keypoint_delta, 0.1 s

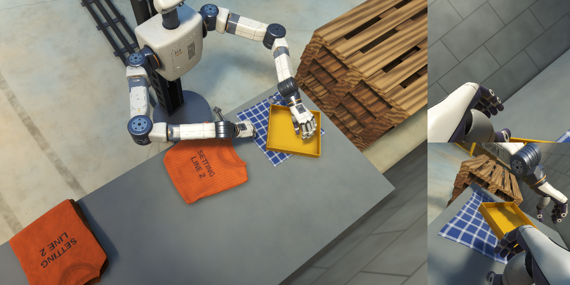R 157 1110 544, 8 99 13, 91 -13 39, 33, tips 15 23 124, 21 71 126, 4 71 125, -12 70 121, -28 73 109. L 414 1055 508, 23 82 -52, -33 57 75, 32, tips 15 -23 124, 21 -71 125, 4 -71 125, -12 -71 122, -28 -73 109. Base. Camera 2006, 2 91 40, 100 -2 0

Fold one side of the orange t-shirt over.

R500501487502499504499502485t500500500i500500500m500500500r500500500l500500500 L500500500499503503502498497t500500500i500500500m500500500r500500499l500501500 B500500500
